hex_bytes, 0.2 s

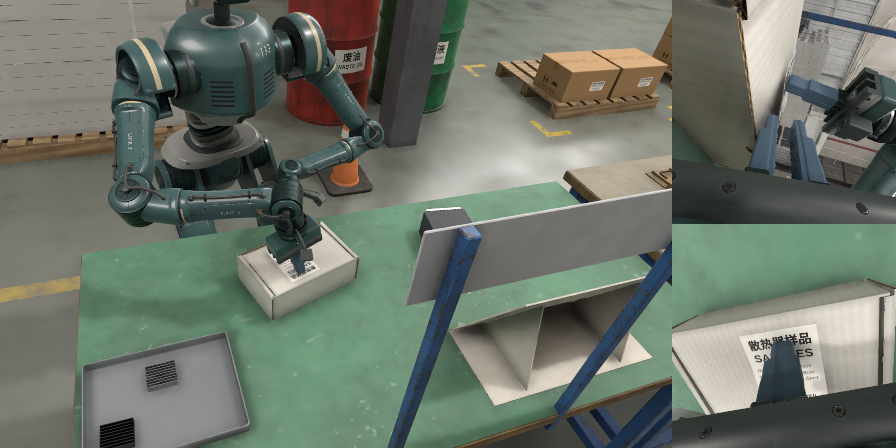R -14 808 788, 15 98 11, -79 18 -58, 0. L -43 803 888, 8 17 -98, 0 -99 -17, 14. Base. Camera 1679, 6 65 76, 100 -9 0

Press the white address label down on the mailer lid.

8008008007F68037FEFF37FA7F3796800800800DF4800800800
